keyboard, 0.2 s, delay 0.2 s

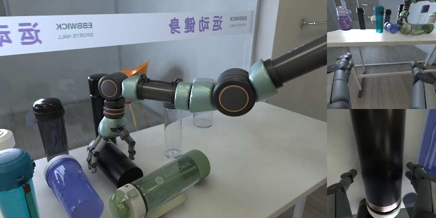R -161 424 653, -11 99 -6, -79 -12 -60, 112, tips 0 -66 145, 12 64 147, -12 64 147. L -84 454 11, -44 17 88, 89 4 44, 126, tips 0 75 145, 12 -74 147, -12 -74 147. Camera 471, -1 37 93, 100 2 0

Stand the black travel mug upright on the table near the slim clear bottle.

R> x1 thumb 0 2 0 index 0 -1 0 middle 0 -2 0
